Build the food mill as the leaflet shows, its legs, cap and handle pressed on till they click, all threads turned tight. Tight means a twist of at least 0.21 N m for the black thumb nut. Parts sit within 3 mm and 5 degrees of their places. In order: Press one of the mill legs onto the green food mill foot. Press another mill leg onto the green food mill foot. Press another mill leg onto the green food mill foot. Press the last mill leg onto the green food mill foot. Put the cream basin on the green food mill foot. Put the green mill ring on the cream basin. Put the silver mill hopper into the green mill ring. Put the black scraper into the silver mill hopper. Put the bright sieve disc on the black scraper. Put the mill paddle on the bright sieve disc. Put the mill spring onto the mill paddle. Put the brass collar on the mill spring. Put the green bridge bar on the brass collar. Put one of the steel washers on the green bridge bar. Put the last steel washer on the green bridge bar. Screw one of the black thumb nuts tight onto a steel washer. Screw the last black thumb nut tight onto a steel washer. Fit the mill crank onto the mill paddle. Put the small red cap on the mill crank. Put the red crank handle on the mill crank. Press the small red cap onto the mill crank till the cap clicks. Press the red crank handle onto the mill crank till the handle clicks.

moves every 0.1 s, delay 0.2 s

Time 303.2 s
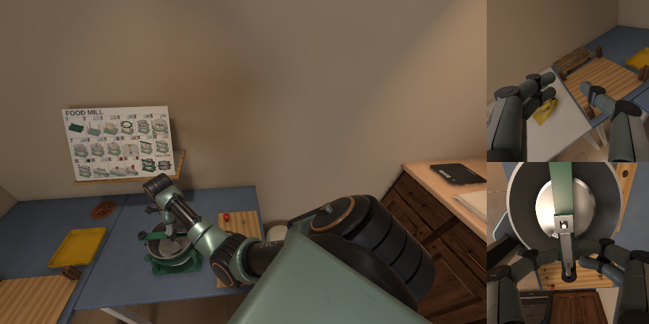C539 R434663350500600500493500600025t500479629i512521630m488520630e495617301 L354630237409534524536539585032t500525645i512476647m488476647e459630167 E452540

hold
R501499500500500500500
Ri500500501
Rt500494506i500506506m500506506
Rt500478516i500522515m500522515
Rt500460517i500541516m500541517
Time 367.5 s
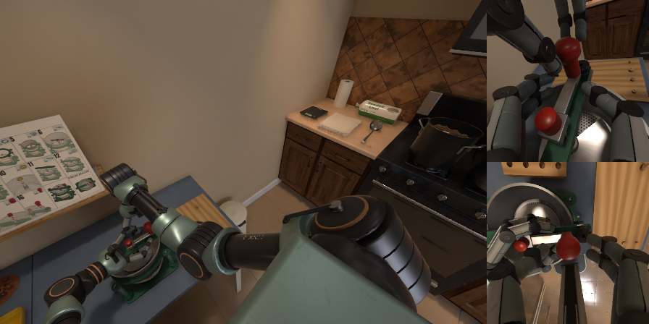C539 R413648343500600500576500565050t500466646i512533646m488533647e479604300 L408660338539531586581533451036t500527645i512474647m488474647e434618229 E452540

Rt500513500i500488500m500488500
Rm500488500
Rt500513500i500488500m500487500
Rt500506500i500489500m500489500
Rt500501500i500495500m500499500
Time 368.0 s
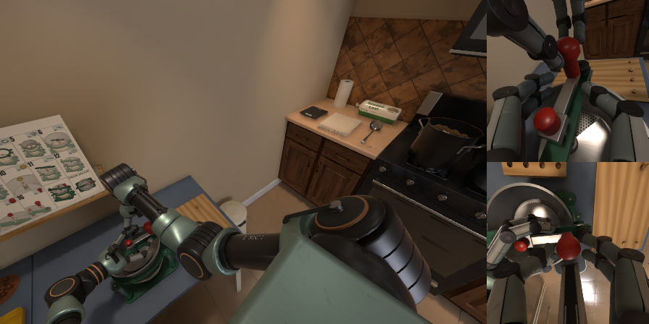C539 R413648343500600500576500565029t500477646i512523647m488523647e479604300 L408660338539532586581533451036t500527645i512474647m488474647e434618229 E452540

Rt500509496i500496498m500494497
Rt500522490i500488494m500485493
Rt500533482i500479490m500476489
Rt500534481i500476489m500474488
Rt500532483
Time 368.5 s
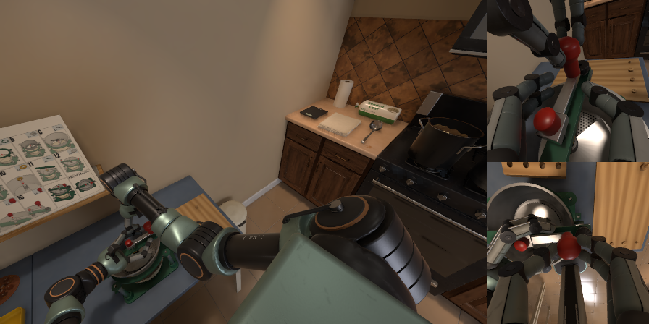C539 R413648343500600500576500565023t500480645i512519646m488520647e479604300 L408660338539532586581533451036t500527645i512474647m488474647e434618229 E452540

Rm500473489
hold
hold
R501497499 L500499506
R500496498t500529485i500478491m500475489 L498499512
Rt500524489i500483493m500480492 L497499513
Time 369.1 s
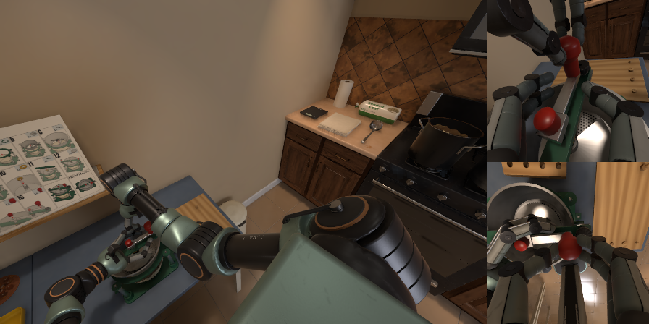C539 R413648343500600500576500565022t500481645i512519646m488520647e479604300 L407661339539532586581533451036t500527645i512474647m488474647e433617230 E452540

Rt500523490i500484494 L497499510
R502502498 L497495506
R503505497 L498492502
R503507496t500525489i500482493m500479492 L499490501
R504508495t500528487i500480492m500477491 L499488502t500495499
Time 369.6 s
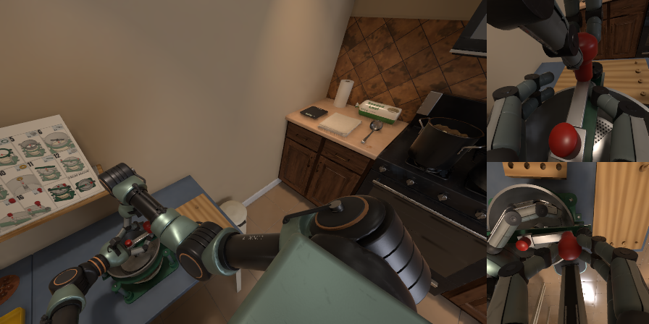C539 R413648343500600500576500565022t500481645i512519646m488520646e479604299 L406661343540532586581533451041t500532646i512474647m488474647e429611235 E452540

R504510495t500530485i500477491m500475490 L499486503t500492499
R504512495t500532483i500476490m500473488 L499484504t500490499
R504512495m500474489 L499485504t500487498
Lt500485497
Lt500483497
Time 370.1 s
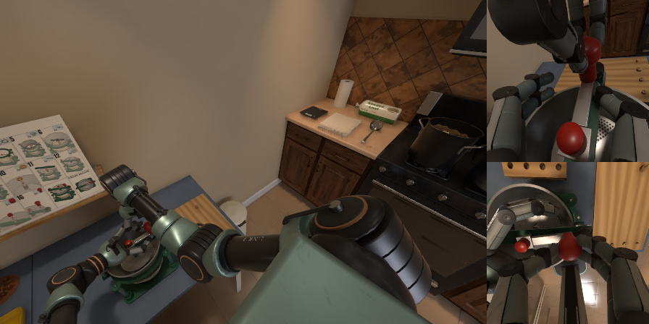C539 R413649343499600501576500564022t500481644i512519645m488520646e479604299 L405660344539533586580534450046t500537647i512474647m488474647e429612235 E452540

L500485504t500481496
Lt500480495
R503507496 L501488503t500479495
R503503497 L501492501t500478494
R502500498 L502495500t500479494
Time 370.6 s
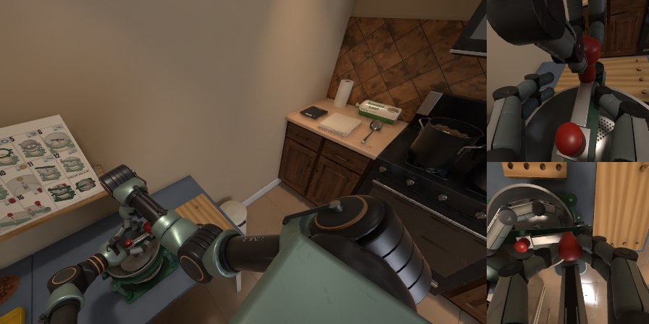C539 R413648343499600501576500565022t500481644i512519645m488520646e479604299 L405660344539533586580534451042t500533646i512474647m488474647e429612235 E452540

R502498499 L502498498t500481494
R503498498 L502497494
R503498498 L503496489
L504495485t500493498
R502498499 L504494485t500497499
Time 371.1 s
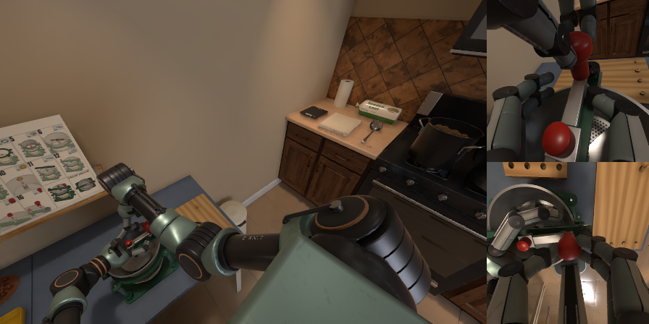C539 R413647342501600500576499565022t500480645i512518645m488519646e479603299 L407661341539532586581533451027t500518643i512474647m488474647e432615232 E452540

L503494490t500500499
Lt500501500
Lt500503501
Lt500504502
Lt500505502
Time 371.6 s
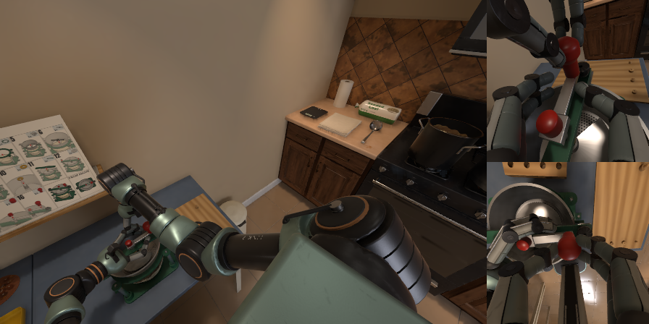C539 R412647343501600500576499565022t500480645i512518645m488519646e478603300 L408660338539531586581533451028t500519643i512474647m488474647e434618229 E452540

Lt500506502
L502500498t500505501
Rt500533482i500478491m500475490 L502500497t500504501
hold
hold
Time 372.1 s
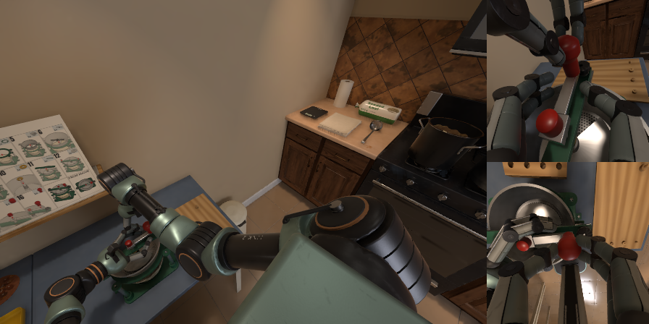C539 R413647343500600500576499565022t500480645i512518645m488519646e478603300 L408660338539532586581533451035t500526645i512474647m488474647e434618229 E452540

Lt500501500
hold
R502499499
R503501498
R503502498t500518493i500489497m500487496
R502500498t500499500i500499500m500499500
Rt500498500i500501500m500501500
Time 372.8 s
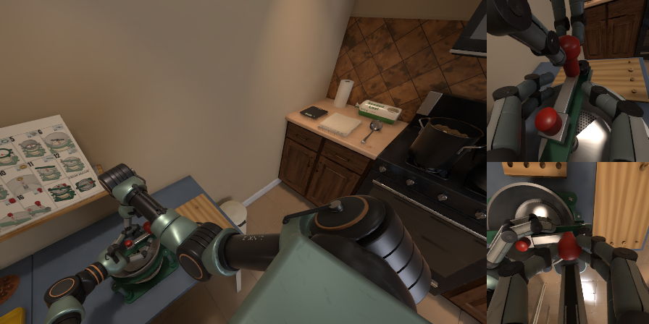C539 R413648343500600500576500565022t500480645i512519645m488520646e479604299 L408660338539532586581533451037t500528646i512474647m488474647e434618229 E452540

Rt500497500i500502500m500502500
Rt500497500i500503500m500504500
Rt500492500i500508500m500508500
Rt500490500i500513500m500511500
Rt500492500i500510500m500508500
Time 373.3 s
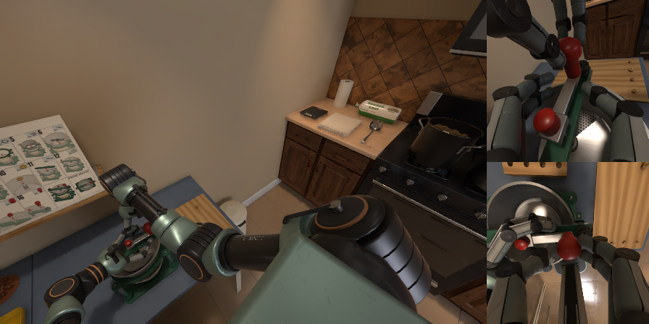C539 R413648343500600500576500565032t500475645i512523646m488524647e479604299 L408660338539532586581533451037t500528646i512474647m488474647e434618229 E452540

Ri500505501
hold
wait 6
L501498500
hold
hold
